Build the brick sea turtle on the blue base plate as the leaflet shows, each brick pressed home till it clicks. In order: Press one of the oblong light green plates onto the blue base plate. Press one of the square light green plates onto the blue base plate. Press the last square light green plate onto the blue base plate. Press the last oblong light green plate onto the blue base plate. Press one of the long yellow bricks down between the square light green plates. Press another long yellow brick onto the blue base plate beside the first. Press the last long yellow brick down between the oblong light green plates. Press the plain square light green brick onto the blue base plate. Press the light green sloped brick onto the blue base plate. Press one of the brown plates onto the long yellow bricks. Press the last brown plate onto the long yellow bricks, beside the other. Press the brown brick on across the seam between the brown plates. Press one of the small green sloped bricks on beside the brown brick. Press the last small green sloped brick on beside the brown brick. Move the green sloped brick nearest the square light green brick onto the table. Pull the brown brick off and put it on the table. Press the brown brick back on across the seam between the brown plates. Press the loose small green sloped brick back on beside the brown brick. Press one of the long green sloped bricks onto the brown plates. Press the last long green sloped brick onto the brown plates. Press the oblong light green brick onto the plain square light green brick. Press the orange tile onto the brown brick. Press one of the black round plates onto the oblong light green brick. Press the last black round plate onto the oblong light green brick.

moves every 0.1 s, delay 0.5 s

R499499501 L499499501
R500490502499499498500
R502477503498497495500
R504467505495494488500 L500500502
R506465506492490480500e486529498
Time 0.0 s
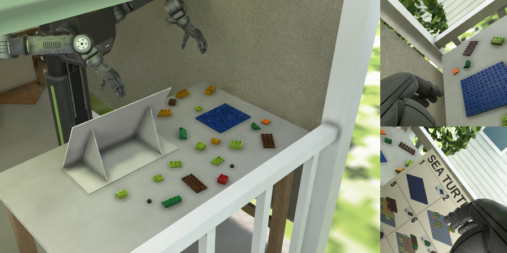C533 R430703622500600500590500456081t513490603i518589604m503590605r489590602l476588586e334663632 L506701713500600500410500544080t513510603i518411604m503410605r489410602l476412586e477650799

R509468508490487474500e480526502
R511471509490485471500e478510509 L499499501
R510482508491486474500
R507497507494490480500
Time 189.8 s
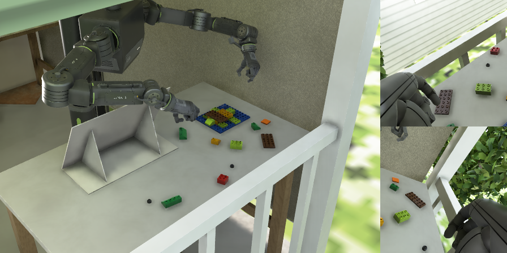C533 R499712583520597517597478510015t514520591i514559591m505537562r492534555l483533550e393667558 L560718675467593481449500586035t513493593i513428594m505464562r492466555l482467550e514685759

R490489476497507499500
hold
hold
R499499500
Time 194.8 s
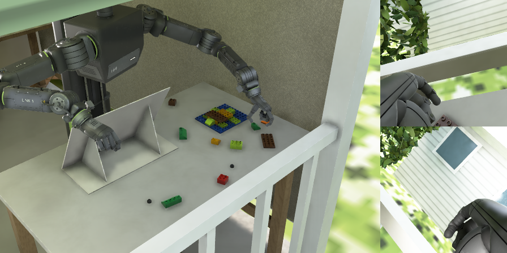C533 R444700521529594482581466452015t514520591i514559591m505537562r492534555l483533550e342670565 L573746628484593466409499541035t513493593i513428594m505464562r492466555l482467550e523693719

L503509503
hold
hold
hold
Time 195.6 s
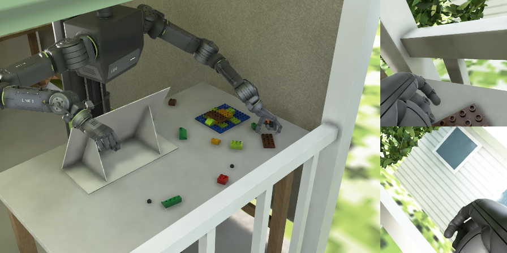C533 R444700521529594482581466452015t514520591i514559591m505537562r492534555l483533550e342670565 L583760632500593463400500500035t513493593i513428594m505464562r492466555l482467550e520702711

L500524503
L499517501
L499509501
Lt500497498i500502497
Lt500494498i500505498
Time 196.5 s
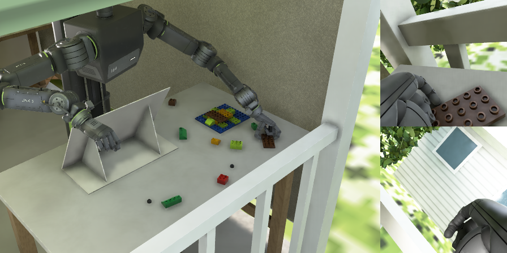C533 R444700521529594482581466452015t514520591i514559591m505537562r492534555l483533550e342670564 L583769635500593463400500501034t513493593i513428594m505464562r492466555l482467550e518705711

Lt500493499i501505499m500500497r500499498l501500498
Lt500492499i501507499
Lt500494499i501505499m500500497r500500498
Lm500500497r500500498l500500498
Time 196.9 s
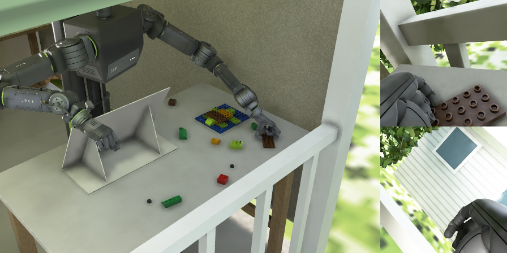C533 R444700521529594482581466452015t514520591i514559591m505537562r492534555l483533550e342670564 L584769635500593463400501501027t514488591i513432592m505463562r492466555l482467550e518706710

Lr500500498
Lt499494499i500503500m500500497r500500498l500500498
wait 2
L499487500m500499498r500500498l500499498e504492505
L498471499500500500500
L494457490t500494499i500505499r500500498
L487454480t501494499i501507498r500500498l500499499
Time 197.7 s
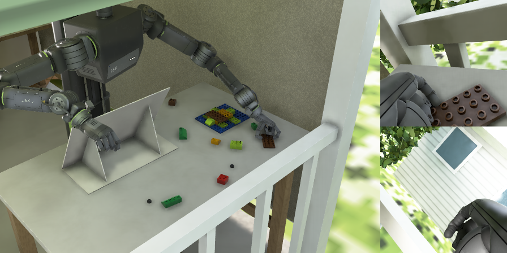C533 R444700521529594482581466452015t514520591i514559591m505537562r492534555l483533550e342670564 L584769635500593463400501501027t514488591i513433591m505463556r492465552l482467546e518706710

L479463465
L475476456
L478491459t500493499i501507498m500500499r500499498l500500499e500502471
L483501470e499503476
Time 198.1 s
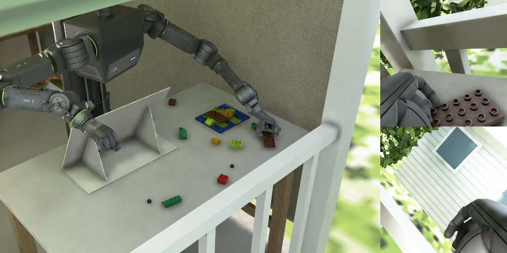C533 R445700521529594482581466452015t514520591i514559591m505537562r492534555l483533550e342670564 L583762634500593463400501501026t513486590i513432592m505462554r492465550l482466544e520702713

L491504485
hold
L499500501
hold
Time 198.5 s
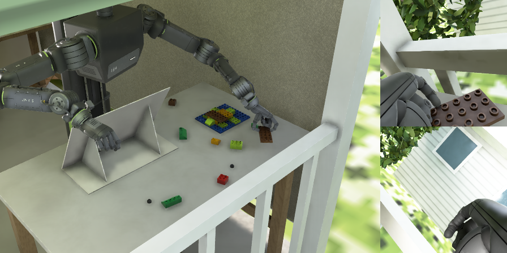C533 R444700521529594482581466452015t514520591i514559591m505537562r492534555l483533550e342670565 L576752621500593463400501501026t514486591i513432592m505462554r492465549l482465544e521701706

hold
B500500501
B496498508
B490496520
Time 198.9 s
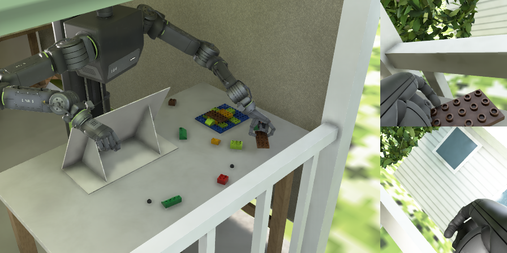C533 R444700521529594482581466452015t514520591i514559591m505537562r492534555l483533550e342670565 L573753616500593463400501501026t513487591i513432592m505462553r492464547l482465543e520702703

B484492535
B478489548
B472486559
B469484567
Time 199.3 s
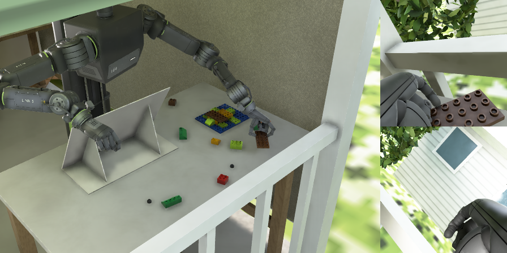C533 R445700521529594483581466452015t514520591i514559591m505537562r492534555l483533550e342670564 L573753618500593463400500500026t513487591i513432592m505462553r492464547l482465543e519702704

B467483573
B466483575
L500500500 B466483573
B469484567
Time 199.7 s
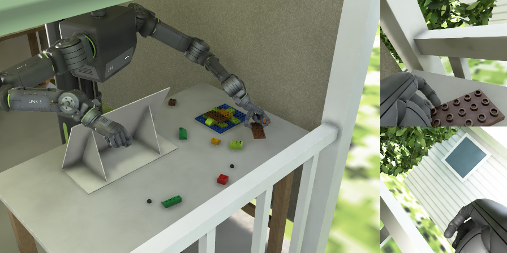C533 R453700526531594486586466462015t514520591i514559591m505537562r492534555l483533550e345670559 L570753637504593464401500489026t513487591i513432592m505462553r492464547l482465543e510702714

B473486560
B477488550
B483492537
B490495522
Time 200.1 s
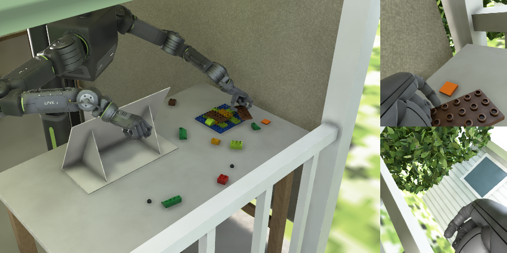C533 R468700541533594494593466483015t514520591i514559591m505537562r492534555l483533550e357670545 L555753676513593466406500466026t513487591i513432592m505462553r492464547l482465543e475702738

hold
hold
hold
hold
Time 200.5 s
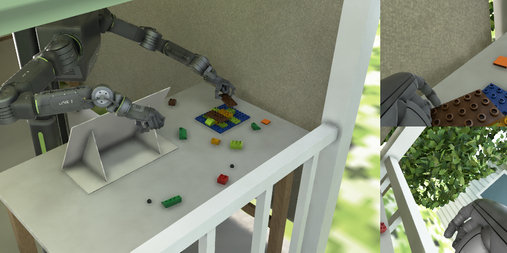C533 R476700551534594499594466497015t514520591i514559591m505537562r492534555l483533550e365670539 L541753698518593468412501452026t513487591i513432592m505462553r492464547l482465543e453702747

hold
hold
hold
hold
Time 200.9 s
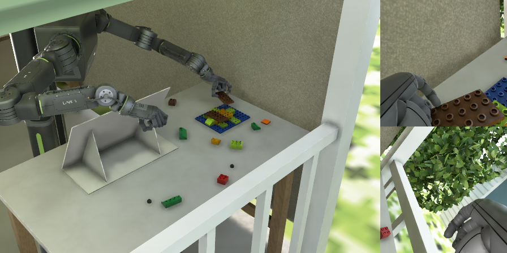C533 R477700552534594499594466499015t514520591i514559591m505537562r492534555l483533550e366670538 L540753700518593468413500450026t513487591i513432592m505462553r492464547l482465543e451702747

hold
hold
L500492489500498500500
L502487476500495500500
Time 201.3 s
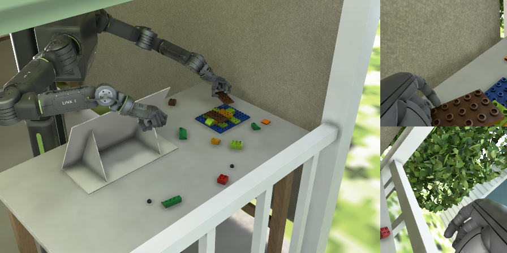C533 R476700552534594499594466499015t514520591i514559591m505537562r492534555l483533550e366670538 L540753700519593468413501451026t513487591i513432592m505462553r492464547l482465543e451702748

L502493456499489500500
L502506446499484500500
L500517451499484500500
L499521467500488500500
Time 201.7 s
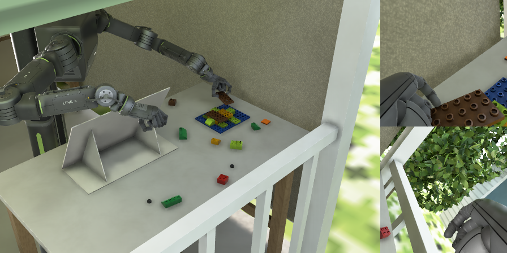C533 R477700552534594499594466499015t514520591i514559591m505537562r492534555l483533550e366670538 L540753699519593468413501450026t513487591i513432592m505462553r492464547l482465543e451702747

L498517484500493500500
L499510494
L499503499500499499500
hold
